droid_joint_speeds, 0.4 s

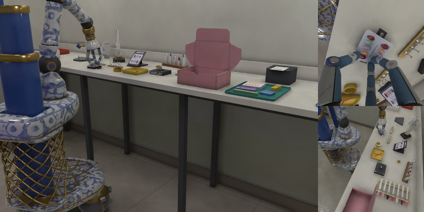R joints 46 7 42 116 -12 48 26, 468 -63 839, 18 -8 -98, 90 -39 20, 19, tips 0 -36 147, 7 4 147, -7 4 147. Torso joints 331. Base. Camera -1297 -922 1153, 92 24 -30, 24 -97 -1

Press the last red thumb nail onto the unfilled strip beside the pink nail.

[0.04, -0.08, -0.01, 0.01, 0.08, 0.03, -0.10, 0.87, 0.000, 0.000, 0.000, 0.000, 0.000, 0.000, 0.000, 0.000, 0.000, 0.000, 0.000, 0.000, 0.000]
